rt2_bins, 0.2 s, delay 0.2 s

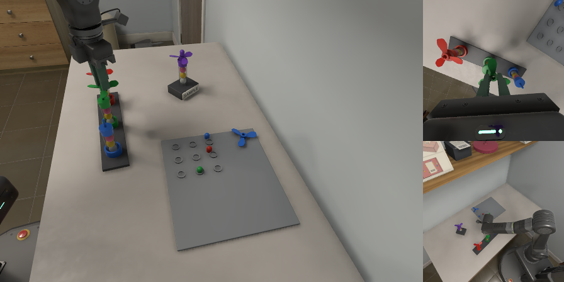R 381 326 170, 0 0 -100, 76 -65 0, 17. Base. Camera 670 -244 573, 1 69 -72, 100 4 5

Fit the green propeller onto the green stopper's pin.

0 126 129 126 128 129 129 227 128 128 128
